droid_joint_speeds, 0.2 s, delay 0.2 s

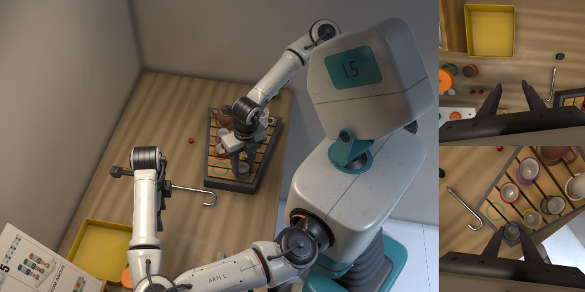R joints 117 10 -110 104 -67 70 106, 368 7 76, 0 0 -100, -35 -94 0, 44. L joints 102 66 -85 110 -80 103 -95, 410 320 138, 0 0 -100, 64 -77 0, 56. Torso joints 291. Base. Camera -95 645 1159, 41 -47 -78, -76 -65 -1

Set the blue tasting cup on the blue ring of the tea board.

[0.00, 0.01, 0.00, 0.01, 0.00, 0.00, 0.00, 0.57, 0.00, 0.00, 0.00, 0.00, 0.00, 0.00, 0.00, 0.56, 0.000, 0.000, 0.000, 0.00]
